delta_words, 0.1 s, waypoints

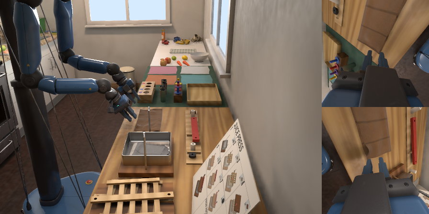R -164 630 1338, 56 82 13, 83 -55 -10, 22. L -162 631 1583, 55 83 -7, -83 54 -16, 22. Base. Camera 709, -1 40 92, 100 3 0

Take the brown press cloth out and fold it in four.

R up 3 tipleft 1 L up 3 tipaway 0 open 2 B500500500
